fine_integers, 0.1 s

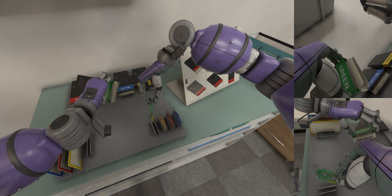R 419 -129 161, -45 3 -89, 49 85 -22, 4, tips 15 36 124, 23 55 126, 7 55 125, -10 43 56. L 532 20 148, 67 -17 -73, -62 41 -67, 82, tips 15 1 125, 24 -95 126, 6 -96 126, -10 -44 56. Base. Head -19 49. Camera 167 -25 489, 62 -21 -76, -32 -95 0
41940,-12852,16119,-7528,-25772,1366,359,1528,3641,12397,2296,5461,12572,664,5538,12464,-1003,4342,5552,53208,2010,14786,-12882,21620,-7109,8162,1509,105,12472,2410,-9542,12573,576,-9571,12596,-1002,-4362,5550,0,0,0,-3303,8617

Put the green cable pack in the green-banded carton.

42325,-12742,16368,-9373,-24666,1743,0,1798,5435,11703,2119,4376,12148,559,4702,12060,-1002,4291,5575,53207,2015,14811,-12876,21619,-7107,6674,1558,-1698,12567,2367,-8553,12673,509,-8921,12617,-1000,-4365,5543,-12,-8,0,-3304,8612
